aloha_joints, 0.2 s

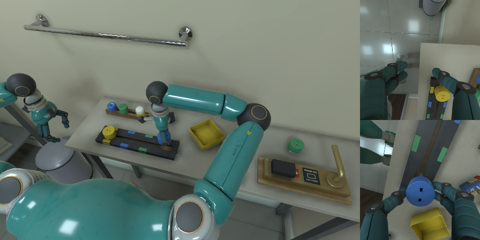R joints 117 56 -65 118 106 -96 72, 399 -73 82, 1 1 -100, 95 30 1, 47, tips 0 -32 145, 12 32 147, -12 31 147. L joints 133 111 -86 131 -64 96 43, 338 336 115, 1 0 -100, 99 -10 1, 50, tips 0 34 145, 12 -33 146, -12 -33 146. Torso joints 405. Base. Camera -41 -238 705, 65 14 -75, 18 -98 -4
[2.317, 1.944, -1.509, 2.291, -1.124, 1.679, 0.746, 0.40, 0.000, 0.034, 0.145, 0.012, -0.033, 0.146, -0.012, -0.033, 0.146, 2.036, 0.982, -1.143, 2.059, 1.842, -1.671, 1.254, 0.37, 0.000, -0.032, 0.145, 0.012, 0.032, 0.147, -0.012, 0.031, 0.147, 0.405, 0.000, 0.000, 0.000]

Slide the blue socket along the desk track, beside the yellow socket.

[2.309, 1.942, -1.516, 2.293, -1.130, 1.671, 0.745, 0.40, 0.000, 0.034, 0.145, 0.012, -0.034, 0.146, -0.012, -0.034, 0.146, 2.035, 0.999, -1.172, 2.098, 1.838, -1.639, 1.453, 0.25, 0.000, -0.023, 0.143, 0.012, 0.024, 0.146, -0.012, 0.025, 0.146, 0.407, 0.000, 0.000, 0.000]
